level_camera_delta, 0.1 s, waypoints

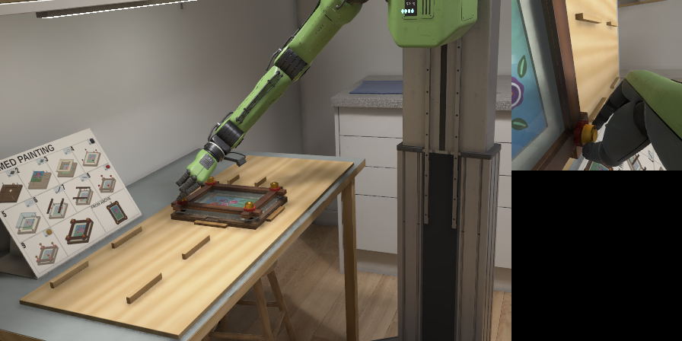R -252 568 1619, -72 69 9, -13 0 -99, 10, tips 15 30 125, 15 65 126, 6 43 74, -10 40 66. Base. Camera 648, -2 30 95, 100 7 0

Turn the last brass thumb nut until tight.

R498498499488572475490t501513496i502486496m500500495r500500495 B500500500
